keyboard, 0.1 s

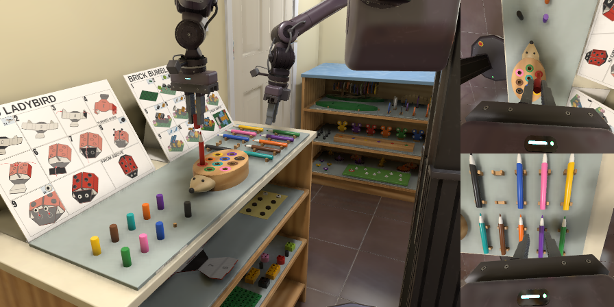R 125 383 1281, -17 98 -1, 38 8 92, 32. L -95 277 954, 0 100 0, -87 0 49, 15. Base. Camera 468, -1 36 93, 100 3 0

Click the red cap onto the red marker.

R> d9 f2 w15 e1 l4 L> d2 w7 x15
